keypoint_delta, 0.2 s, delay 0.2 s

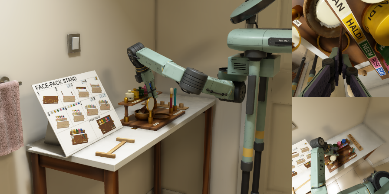R 32 396 1792, 31 92 24, -45 -8 89, 4. Base. Camera 1324, 0 22 98, 100 0 0

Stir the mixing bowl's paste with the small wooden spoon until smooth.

R499501498543476503545482494 B500500500
